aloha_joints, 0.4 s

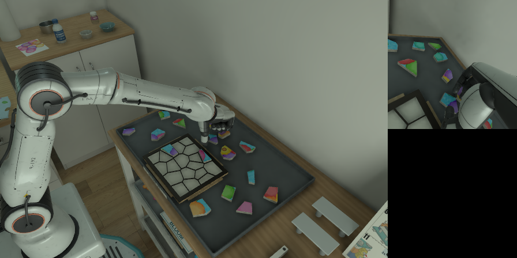R joints 8 20 101 29 39 -74, 696 10 27, 0 0 -100, 89 46 0, 23, tips 24 35 155, 24 96 156, 9 62 106, -14 57 94, -30 55 84. Torso joints 357. Base. Camera 194 -623 807, 41 61 -68, 82 -58 -3
[0.135, 0.352, 1.762, 0.513, 0.677, -1.283, 0.17, 0.024, 0.035, 0.155, 0.024, 0.096, 0.156, 0.009, 0.062, 0.106, -0.014, 0.057, 0.094, -0.030, 0.055, 0.084, 0.357, 0.000, 0.000, 0.000]

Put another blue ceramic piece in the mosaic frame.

[0.135, 0.351, 1.762, 0.510, 0.678, -1.283, 0.13, 0.024, 0.038, 0.154, 0.024, 0.092, 0.156, 0.009, 0.062, 0.104, -0.014, 0.057, 0.093, -0.030, 0.056, 0.083, 0.357, 0.000, 0.000, 0.000]
